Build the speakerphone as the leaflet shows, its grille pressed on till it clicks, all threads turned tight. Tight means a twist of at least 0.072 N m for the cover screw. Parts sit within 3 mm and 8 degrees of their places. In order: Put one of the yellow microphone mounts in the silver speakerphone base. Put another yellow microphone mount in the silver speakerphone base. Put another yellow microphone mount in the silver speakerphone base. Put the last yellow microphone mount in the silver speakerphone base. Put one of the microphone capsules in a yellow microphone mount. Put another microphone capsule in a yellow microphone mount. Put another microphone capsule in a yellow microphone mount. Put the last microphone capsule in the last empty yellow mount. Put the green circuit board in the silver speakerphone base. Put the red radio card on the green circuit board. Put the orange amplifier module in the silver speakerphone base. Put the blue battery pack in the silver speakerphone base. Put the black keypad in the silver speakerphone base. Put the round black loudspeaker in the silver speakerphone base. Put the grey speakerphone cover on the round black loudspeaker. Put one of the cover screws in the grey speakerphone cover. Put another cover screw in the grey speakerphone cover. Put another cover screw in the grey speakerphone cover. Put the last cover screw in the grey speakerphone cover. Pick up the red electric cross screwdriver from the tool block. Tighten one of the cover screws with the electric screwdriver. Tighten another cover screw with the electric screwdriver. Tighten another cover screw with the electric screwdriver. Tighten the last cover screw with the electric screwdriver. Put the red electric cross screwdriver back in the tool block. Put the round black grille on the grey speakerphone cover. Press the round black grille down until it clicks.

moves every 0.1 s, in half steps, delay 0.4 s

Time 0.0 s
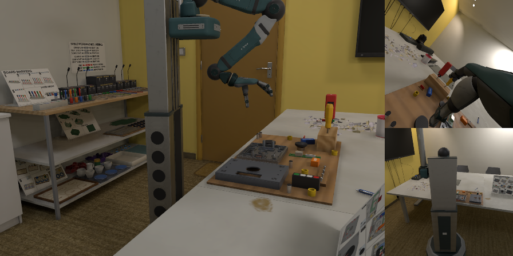C513 R576551615547588494586453481096t515488623i521606624m504606625e587455609

hold
B498500505
B493500517
B487500532
B481499547
B476499559
R499500502 B473498565
B472498568
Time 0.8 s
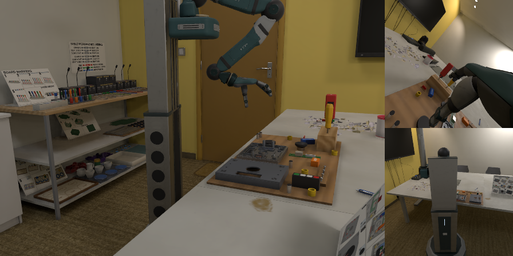C513 R575551618547588496587453484096t515488623i521606624m504606625e586455611

B473498566
B475499560
B479499550
B484499539
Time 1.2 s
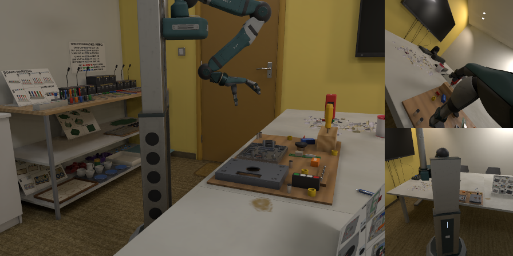C513 R564551635547588505588453500096t515488623i521606624m504606625e577455629

B490500524
hold
R503500500
hold
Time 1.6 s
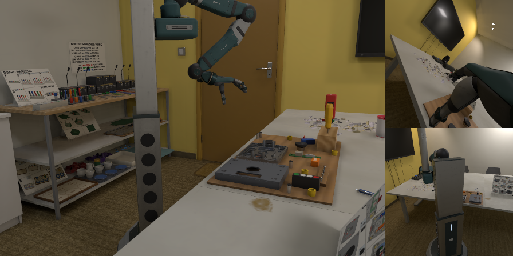C513 R550551649546588513587452515096t515488623i521606624m504606625e565455646

hold
hold
R503500487500506500500t500508501i500493501m500492500
R508500473500512500500t500512501i500488501m500488500
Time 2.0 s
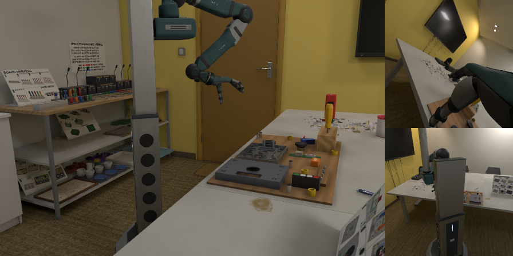C513 R549551651545588514586453518096t515488623i521606624m504606625e561455650

R512500453500520500500t500513501i500486501m500488500
R513500439500526500500t500512500i500489500m500488500
R510500429500530500500t500512500i500489500m500488500
R508500425500530500500t500512500i500489500m500488500
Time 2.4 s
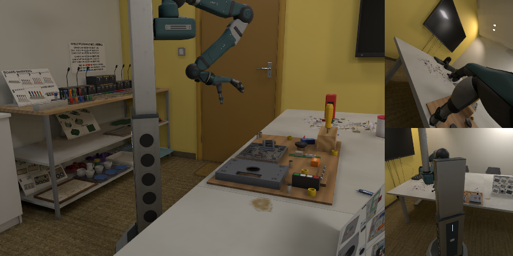C513 R549551649546588513587453515094t515492624i521601625m504602625e562455648

R513504432499528502500t500513500i500489500m500488500
R522508441502524504500t500511500i500488500m500488500
R542514457505518507500t500509500i500495500m500495500
R565520470508512512500t500502500i500495500m500495500
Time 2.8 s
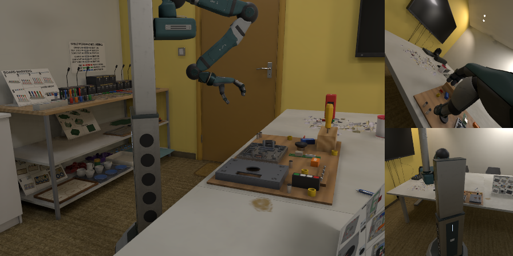C513 R552551635547588504588453497063t515508624i521585626m504586625e564455633

R585518480514510514500t500502500m500497500
R595512486519510515500t500502499i500496499m500498499
R598500489519510515500t501512498i500491498m500496499
R598490489520512516500t500503500i500497500m500499500
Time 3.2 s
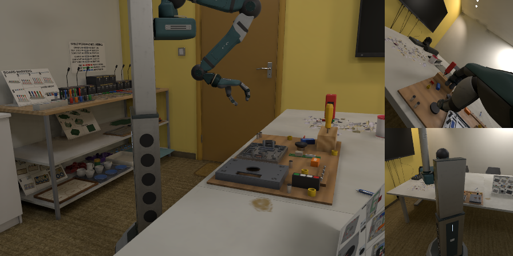C513 R559554624544590499588456482039t515520625i521574626m504575625e564451619

R598480489520512516500t501508498i500495499m500496499
R596470489519512515500t499495501i500505501m500501501
R590462490519514515500
R584456490518514516500m500502501
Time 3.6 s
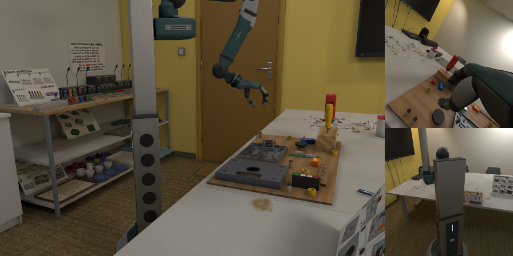C513 R580556621534594508590470470028t516526623i521567624m504571625e565435617

R573452492514512514500
R559452493513512510500t500499500
R546458493511510509500
R535466495508508506500
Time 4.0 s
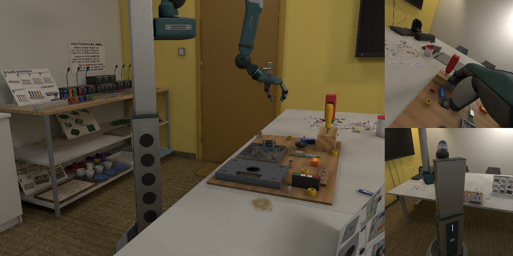C513 R600549619525595520589486457032t515524624i521571625m504571625e564418618

R524476496505504504500
R514484498503502502500
R508492499502502501500
hold
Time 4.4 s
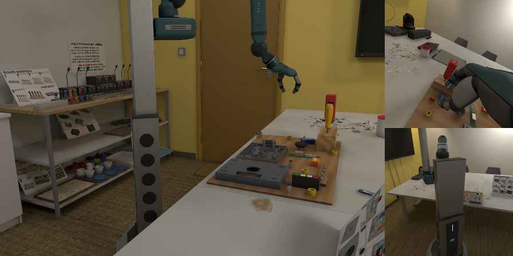C513 R612539618519594527586497449034t515523624i521571625m504571625e560406618

hold
hold
R498502499
R500510500e500508500
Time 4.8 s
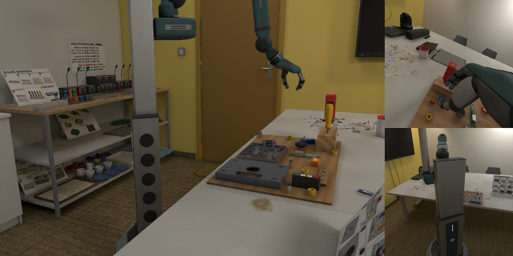C513 R615537618518594528585500447034t515523624i521571625m504571625e559403618

R500520500e500520500
R499530502e499530502
R500540500e500538500
R500548500e503548500
R500550500e503548500
R500544500e500544500
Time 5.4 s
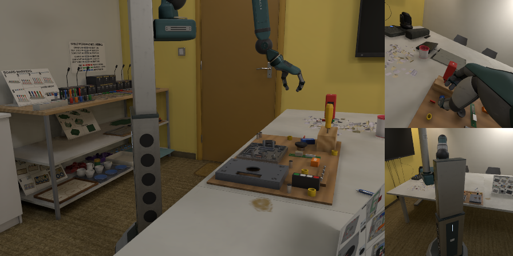C513 R615539618518594528585500447034t515523624i521571625m504571625e559405618

R500542500e500542500
R500542500e500542500
R500542500e500542500
R500542500e500540500
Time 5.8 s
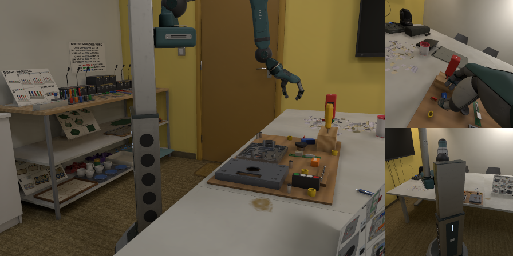C513 R615549618518594528585500447034t515523624i521571625m504571625e560415618

R500538500e500538500
R500536500e500536500
R498534499e500534500
R498534499e500534500
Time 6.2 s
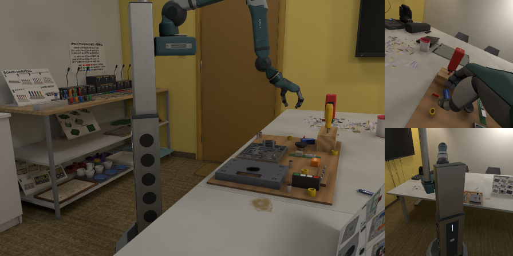C513 R615559618518594528585500447034t515522624i521571625m504571625e560425618

R500534500e500534500
R500534500e499534502
R500538500e500538500
R500538500e500538500
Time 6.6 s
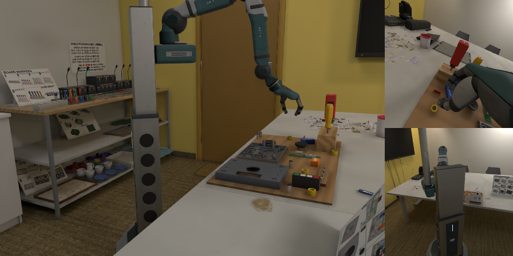C513 R615567618518594528585500447034t515522624i521571625m504571625e560433618

R500538500e500538500
R500536500e499536502
R500538500e499538502
R500536500e497536500
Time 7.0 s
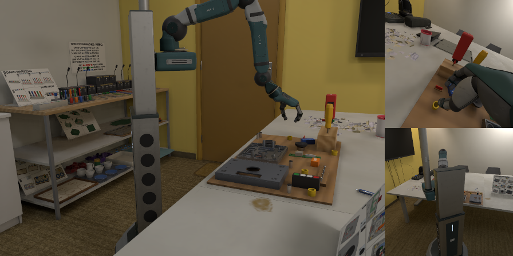C513 R615575618518594528585500447034t515522624i521571625m504571625e560441618

R500528500e494530501
R500518500
hold
hold
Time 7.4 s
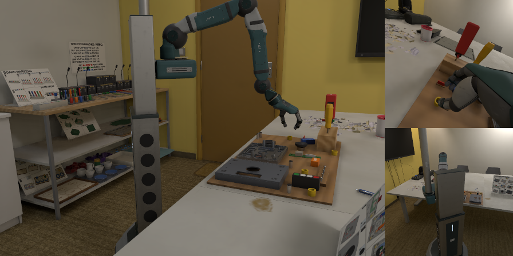C513 R615584618518594528585500447034t515522624i521571625m504571625e560450618

hold
hold
R502512507500498503500
R504524511
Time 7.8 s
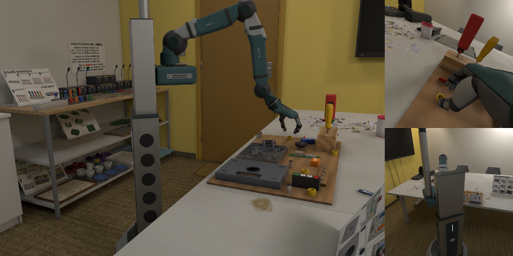C513 R615588618518594528585500447034t515522624i521571625m504571625e559454618

R501530508500498500500
R500528503
R500524500
R500516500
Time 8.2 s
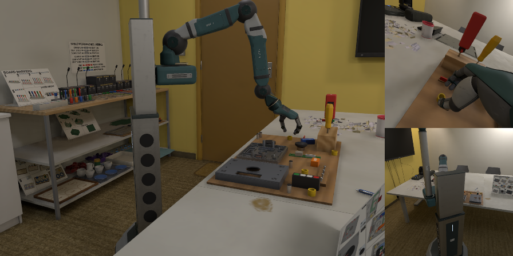C513 R615589619517594529585501448034t515522624i521571625m504571625e559455619

R500508500
hold
hold
Rt500505500i500495500m500495500
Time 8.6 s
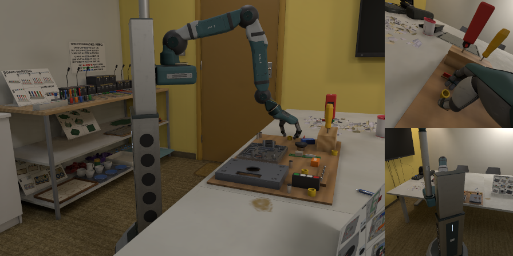C513 R615595620517594529585500448034t515522624i521571625m504571625e561460619

hold
Ri500495500m500495500
Rt500504500i500495500m500494500
Rt500504500i500495500m500495500
Rt500504500i500495500m500494500
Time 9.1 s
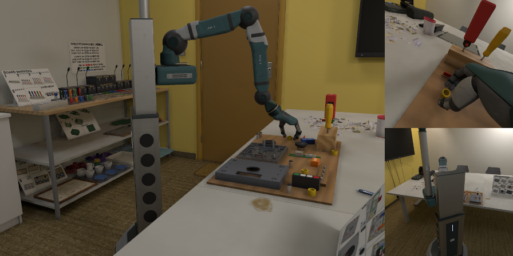C513 R615596620517594529585500448030t515525624i521569625m504569626e562461619

Rt500504500i500494500m500494500
Rt500499500i500494500m500499500
Rt500503499i500498499m500499499
Rt501508498i500497498m500498498
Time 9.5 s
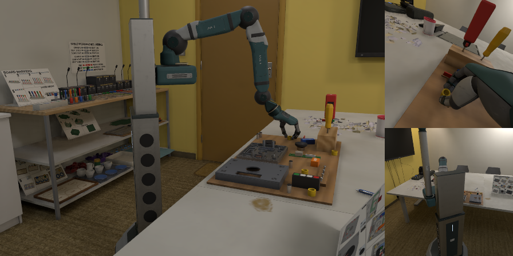C513 R615596620517594529585500448018t515529624i521563626m504563626e562461619

Rt501512497i500497498m500497498
Rt501508498m500498499
R500498500m500497499
R497486500i499495499
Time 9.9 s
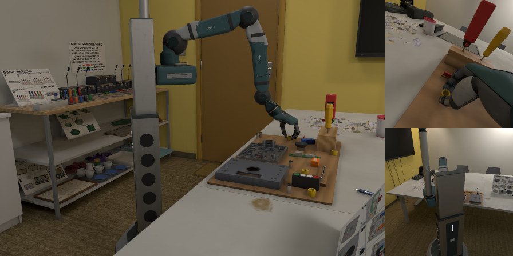C513 R615596620517594529585500448017t515529625i521560626m504561626e562461619

R491474498
R473468492500502500500
R451470484500506500500
R429476477500508500500
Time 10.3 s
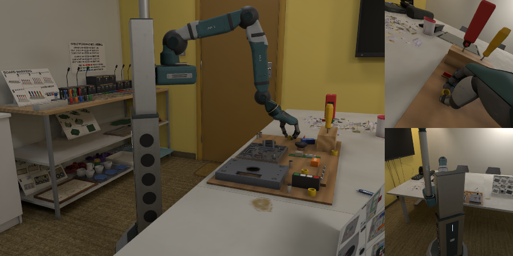C513 R615595620517594529585500448015t515531624i522561625m504561625e562461619

R414486473500510500500t500509498i500494498
R411492470500512500500t500510498m500496499
R409496466500512503500i500493498
R413496459499516502500t501510497
